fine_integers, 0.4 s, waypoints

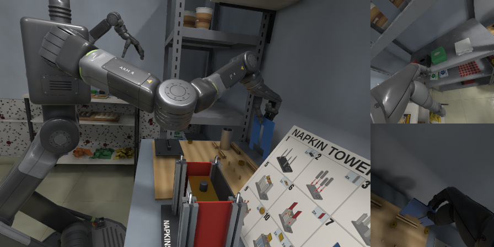R 631 -383 224, 10 -4 -99, 95 -30 11, 0, tips 15 38 124, 24 52 125, 6 53 125, -10 40 59, -21 40 54. L 340 426 399, 0 0 -100, -100 0 0, 96, tips 15 12 123, 21 -106 124, 4 -106 125, -13 -107 122, -28 -104 102. Base. Camera 39 -859 399, 46 83 -30, 88 -46 9
63146,-38307,22391,24604,18001,879,0,1542,3822,12364,2378,5234,12479,638,5282,12466,-976,4018,5947,-2132,3999,5395,34035,42596,39941,-22225,22200,34,9600,1502,1197,12309,2111,-10565,12424,400,-10619,12530,-1256,-10691,12154,-2816,-10436,10223,0,0,0

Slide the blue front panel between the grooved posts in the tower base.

57588,-40361,29442,24786,17879,618,27,1635,4727,12018,2282,4824,12366,597,4856,12257,-973,4194,5579,-2156,4177,5068,34075,42652,39920,-22232,22206,25,9600,1502,1197,12309,2111,-10565,12424,400,-10619,12530,-1256,-10691,12154,-2816,-10436,10223,-18,-18,-2
